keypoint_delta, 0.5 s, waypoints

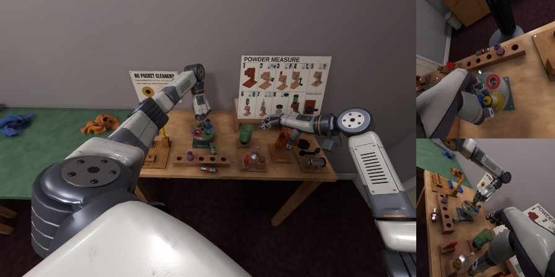R 241 429 412, -26 94 22, -71 -34 62, 96, tips 15 -12 123, 21 106 124, 4 106 125, -13 107 122, -28 104 102. L -51 538 632, -7 98 19, -34 -20 92, 16, tips 15 -25 125, 15 -67 126, 6 -45 62, -10 -43 56, -22 -42 51. Base. Head 42 47. Camera 1484, 0 73 69, 100 0 0

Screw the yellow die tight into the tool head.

R501500499497501501498499502 L516499521441499431496501490t500500500i500498500m500502509r500504506l501503505 B500500500 E499500
